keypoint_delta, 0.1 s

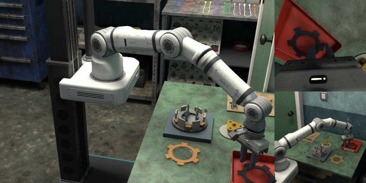R 396 863 1028, 0 100 0, -51 0 86, 35. Base. Camera 890, 0 49 87, 100 -1 0

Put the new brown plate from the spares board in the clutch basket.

R502462509502501501499501499 B500500500
